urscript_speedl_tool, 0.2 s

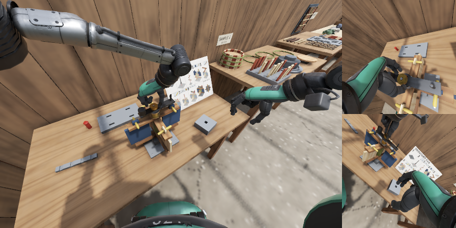R 260 300 274, -1 100 0, -69 0 73, 50, tips 15 14 124, 24 79 125, 6 79 125, -10 40 66, -22 39 59. L -73 320 360, 0 100 1, 97 0 -26, 40, tips 15 -19 124, 24 -74 125, 6 -74 125, -10 -41 66, -21 -39 60. Base. Head -3 41. Camera 591, 0 73 69, 100 -1 0

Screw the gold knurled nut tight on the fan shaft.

speedl(in_tool([0.000, 0.000, 0.000, 0.00, 0.00, 0.00]), a=5) # right
rq_move(123) # right
set_thumb([0.000, 0.000, 0.000]) # right
set_index([0.000, 0.000, 0.000]) # right
set_middle([0.000, 0.000, 0.000]) # right
set_ring([0.000, 0.000, 0.000]) # right
set_little([0.000, 0.000, 0.000]) # right
speedl(in_tool([-0.003, -0.001, 0.039, 0.00, -0.03, -0.98]), a=5) # left
rq_move(150) # left
set_thumb([0.000, 0.000, 0.000]) # left
set_index([0.000, 0.000, 0.000]) # left
set_middle([0.000, 0.000, 0.000]) # left
set_ring([0.000, 0.000, 0.000]) # left
set_little([0.000, 0.000, 0.000]) # left
set_base([0.000, 0.000, 0.00])
set_head([0.00, 0.00])
